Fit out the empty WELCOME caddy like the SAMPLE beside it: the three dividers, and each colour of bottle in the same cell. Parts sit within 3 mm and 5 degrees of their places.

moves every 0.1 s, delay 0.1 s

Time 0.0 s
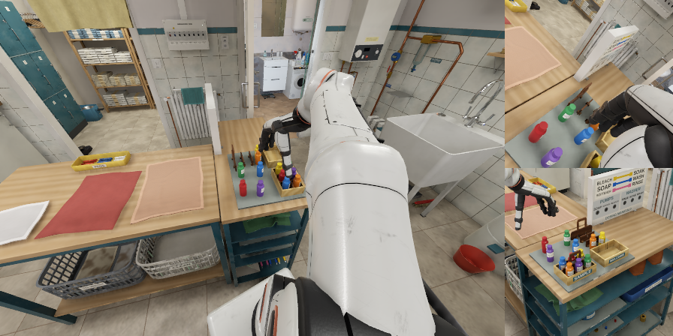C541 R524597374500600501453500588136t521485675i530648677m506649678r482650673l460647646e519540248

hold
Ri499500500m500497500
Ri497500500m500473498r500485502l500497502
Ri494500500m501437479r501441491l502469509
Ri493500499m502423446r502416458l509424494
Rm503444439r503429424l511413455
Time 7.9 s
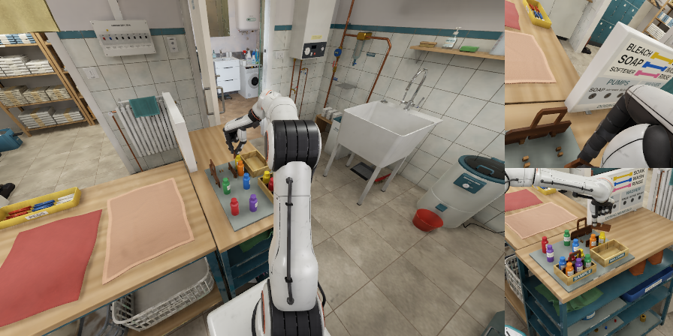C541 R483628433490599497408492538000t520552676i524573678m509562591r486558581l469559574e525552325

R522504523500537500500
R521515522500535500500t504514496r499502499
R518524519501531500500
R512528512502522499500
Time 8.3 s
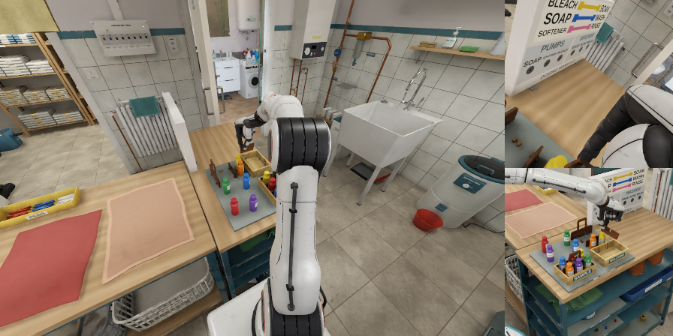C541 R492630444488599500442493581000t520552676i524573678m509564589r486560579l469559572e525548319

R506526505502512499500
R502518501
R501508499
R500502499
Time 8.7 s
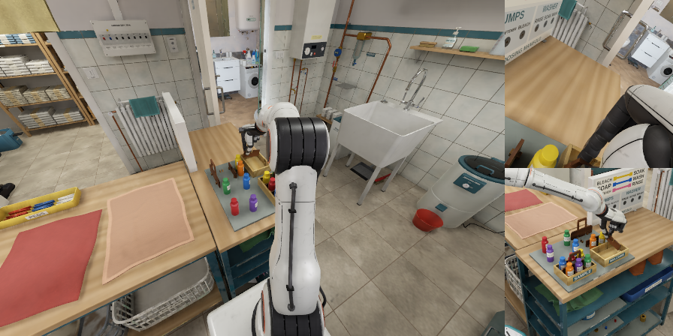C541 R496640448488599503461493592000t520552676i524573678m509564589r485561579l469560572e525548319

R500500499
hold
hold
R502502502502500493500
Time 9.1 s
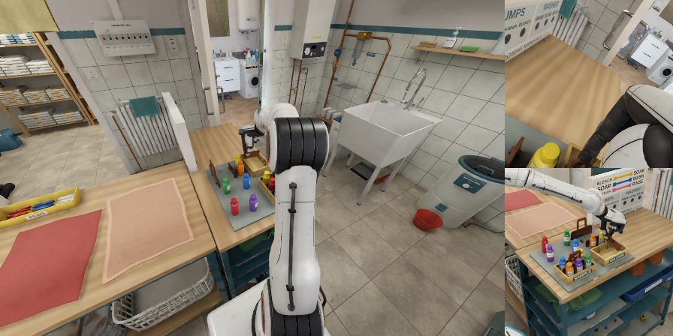C541 R496641448488599504461492592000t520552676i524573678m509564589r485561579l469560572e525548319

R503504505503500487500
R500504504503499490500
R500503501
R501505499
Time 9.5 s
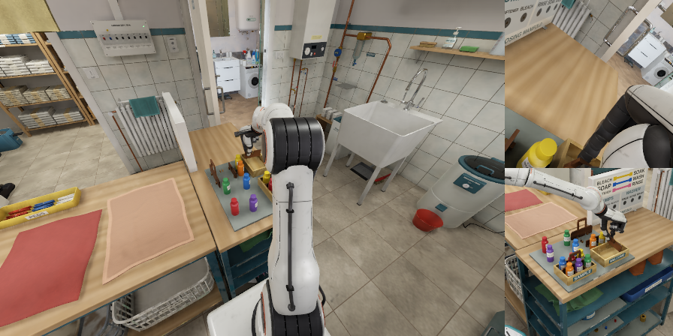C541 R497642450500600507460494591000t521552676i524573678m509564589r485561579l469560572e523548320

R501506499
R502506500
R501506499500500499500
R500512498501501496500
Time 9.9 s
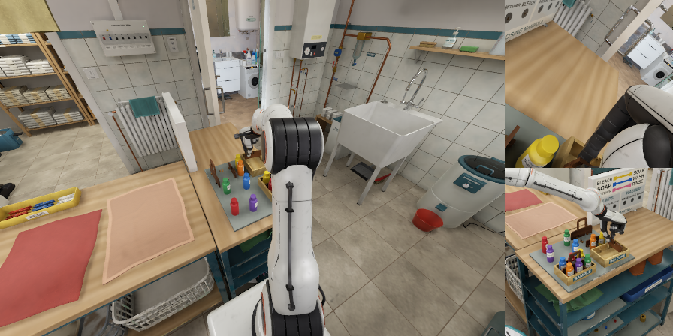C541 R497644450501600507460494591000t521552676i524573678m509564589r485561579l469560572e523548320

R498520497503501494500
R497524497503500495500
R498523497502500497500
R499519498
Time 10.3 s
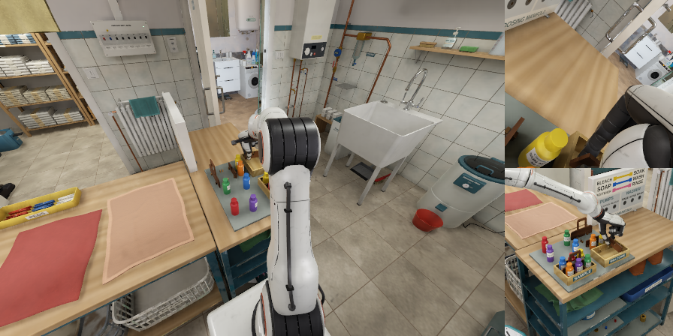C541 R497650450507599511460493591000t521551676i524573678m509564589r485561579l469560572e521549320

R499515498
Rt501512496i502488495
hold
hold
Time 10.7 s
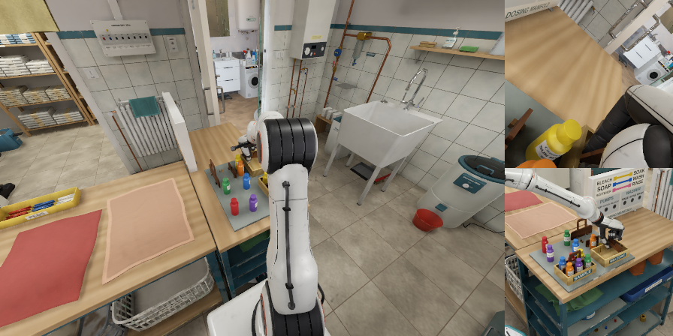C541 R497655450508599511460493591000t522555676i524569677m509564588r485561579l469560572e520549322

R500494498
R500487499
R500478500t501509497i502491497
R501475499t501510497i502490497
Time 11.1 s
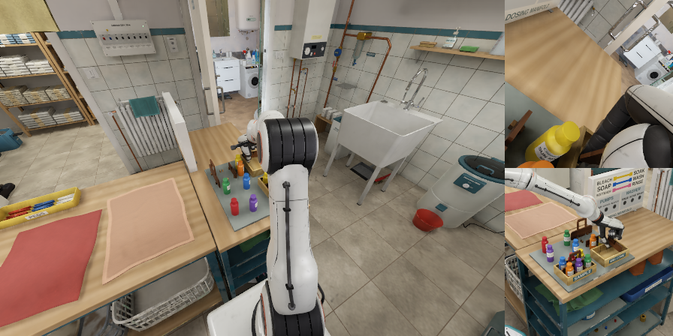C541 R497653450508599511460493591000t522555676i524569677m509564588r485561579l469560572e521549321

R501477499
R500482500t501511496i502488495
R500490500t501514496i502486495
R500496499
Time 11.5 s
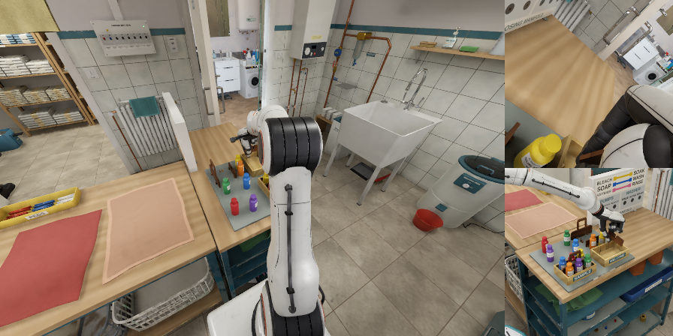C541 R497644450508599512460493591000t522554676i525569677m509564589r485561579l469560572e521547318

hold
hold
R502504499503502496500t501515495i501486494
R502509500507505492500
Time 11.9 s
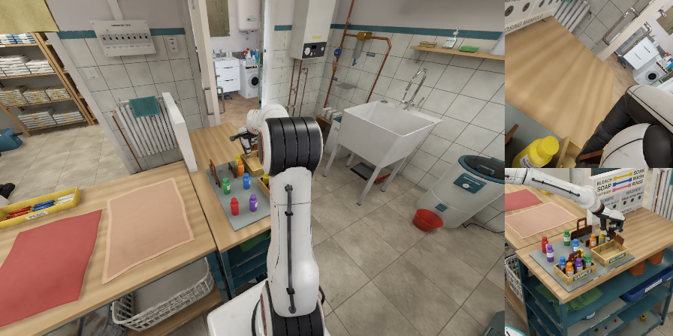C541 R497643450509599512461493592000t522554676i525569677m509564589r485561579l469560572e521547317

R501509499508505492500
R500506499507504494500
R500504500506503495500
R500505499504502495500
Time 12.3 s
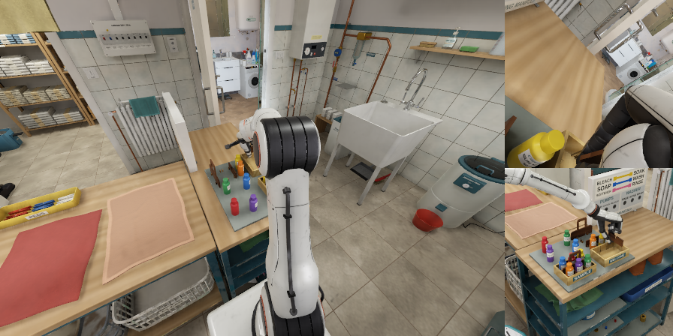C541 R498646451519596520466487593000t521555676i524569677m509564589r485561579l469560572e519546315

R501505499504503495500
R500504500504503496500
R499502500503501497500
R500500500502500498500
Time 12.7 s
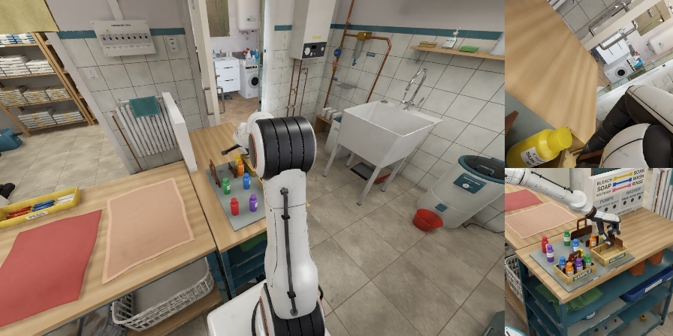C541 R498649451526593525468484593000t521555676i524569677m509564589r485561579l469560572e517546315

hold
hold
R501499499498502502500
R501499498495503504500
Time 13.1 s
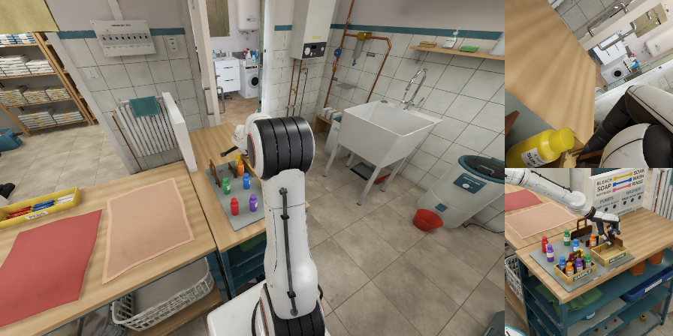C541 R498649451527593526469483593000t521555676i524569677m509564589r485561579l469560572e517546316

R501499499494502504500
R500499499493502505500
R500500499494502505500
R500500498495502504500
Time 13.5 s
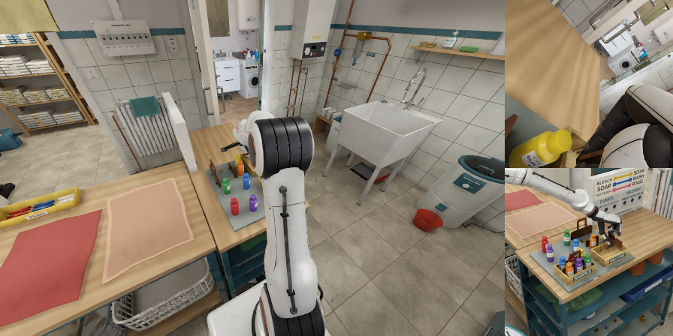C541 R498649451522596517473489596000t521555676i524569677m509564589r485561579l469560572e517547317

R500501498496501503500
R500501499
hold
R500499499500501501500
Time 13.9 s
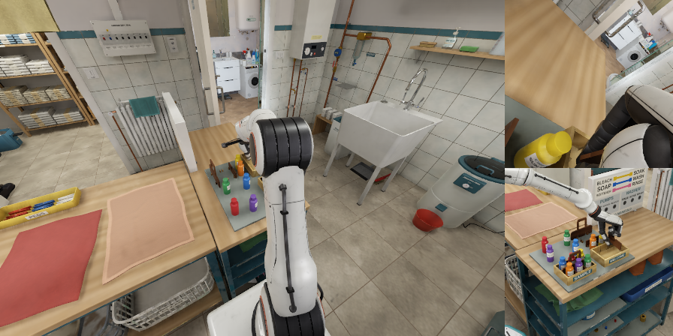C541 R498650450519598511475494597000t521555676i524569677m509564589r485561579l469560572e517548319

hold
R501499499500500500500
hold
R500499499
hold
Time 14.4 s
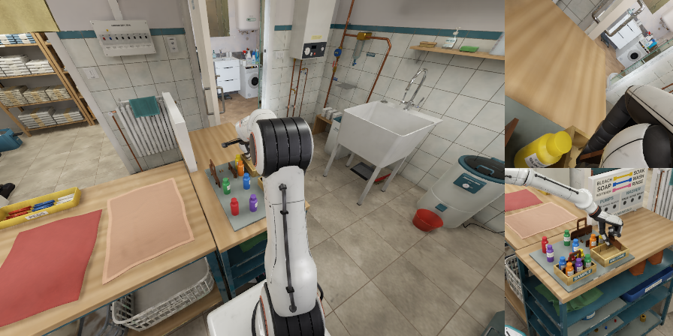C541 R498650450518598511475494597000t521555676i524569677m509564589r485561579l469560572e517548319

R500501499
R501504498
R501505498500499500500
R501504499
R500503499
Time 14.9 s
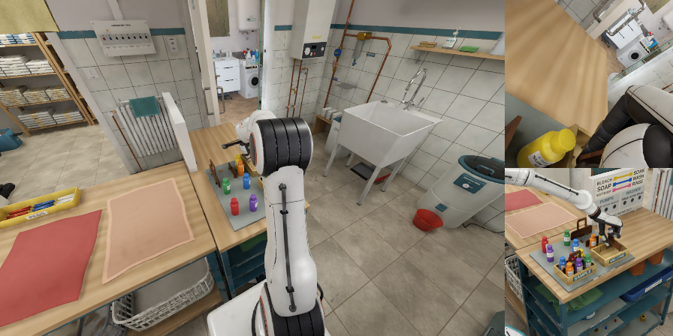C541 R498652450518598511475494597000t521555676i524569677m509564589r485561579l469560572e517548319

R500503499
R500502499
hold
hold
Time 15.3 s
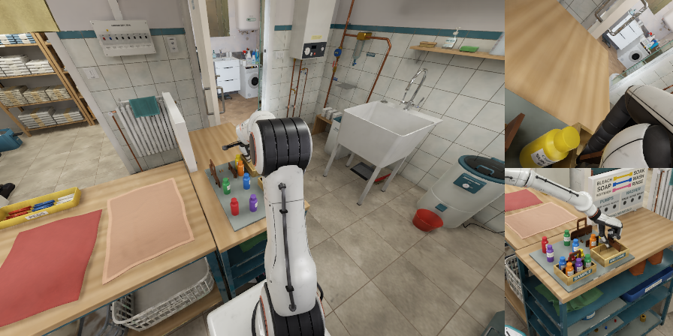C541 R498653450518598511474494596000t521555676i524569677m509564589r485561579l469560572e517549320

hold
R501498499
R501497499
R501496500498500500500
R500496501495499500500i502488495
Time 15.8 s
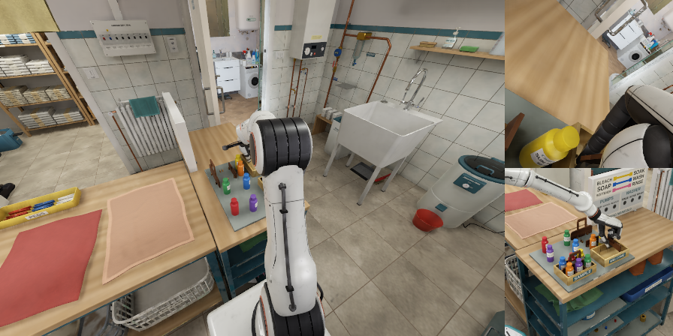C541 R498653450518598511474494596000t521555676i524569677m509564589r485561579l469560572e517549320

R500497501494497500500i502485495
R500498501494497500500i502488496
R499498500496498500500
R499499499498499501500
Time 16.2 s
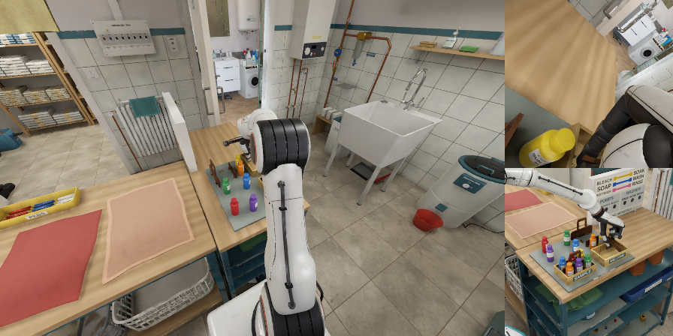C541 R498652450518598504471502596000t520555676i524570677m509564589r485561579l469560572e518550323

R500501499499500501500i503486495
R501502499t502512496i502487495
R501503499500500501500t502508498i501492497m500500499
R501503499t501507499i500494498m501500500
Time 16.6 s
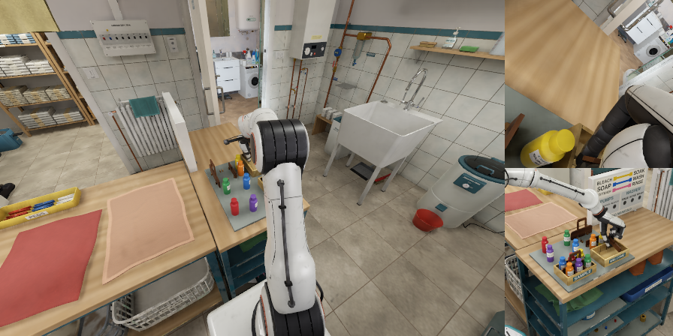C541 R498653450517598501471504596000t520554676i525569677m509564589r485561579l469560572e518551324

R500503499t502508498r500500501l501500501
Rm500500501
Rt502509498i501494498
Rt502509497i502493497
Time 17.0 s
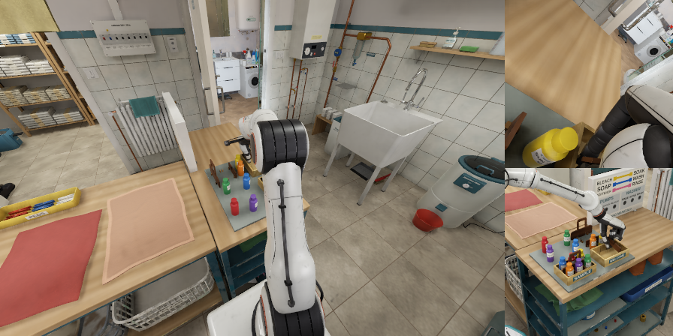C541 R498654450517599501471504596000t520553677i524569677m510564589r486561580l469560573e518551324

Rr500501499
R500500499499500499500i501492497
R500502499498500499500t502510498i501490497l500500499
R500504500498500499500t502512497i501488496
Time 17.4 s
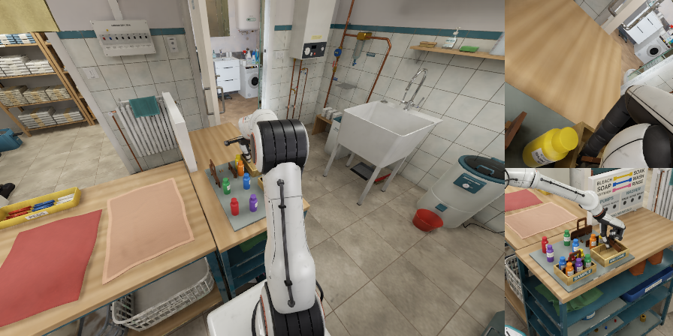C541 R498654450517599501471504596000t521554676i525570677m509564590r486561580l469560573e518552324

Rt502514496m500500499
R500500499499500500500i502487495
hold
hold
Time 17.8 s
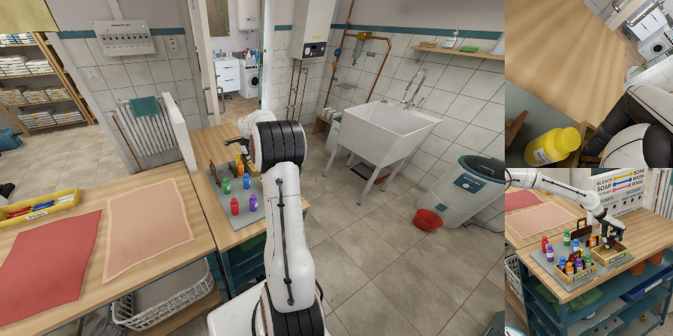C541 R498656450518598498471507595000t520554677i524569677m509564589r486561579l468560572e517553326

hold
R500501499499500500500
R500503499499500499500
R500504499499500499500
R500503499
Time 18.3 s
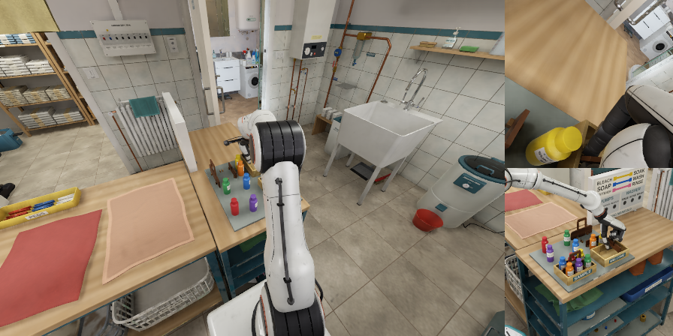C541 R498657450519598497471508595000t520554677i524569677m509564588r486561579l468560572e517553327

R500504499499500500500t503515495i503486495
R500499499500500500500t503516495i503485494
hold
hold
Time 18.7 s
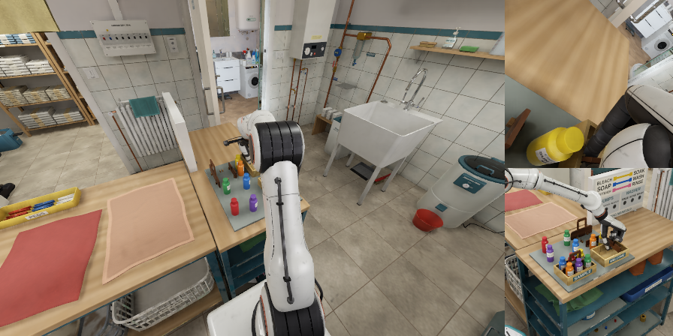C541 R497657450519598496471509595000t520554677i526568677m509564588r486561579l468560572e517554327

hold
Ri501487495
hold
Rt502514496i501490496
R501497499t501505499i501496499
R501496498500500501500t500499500i501500500
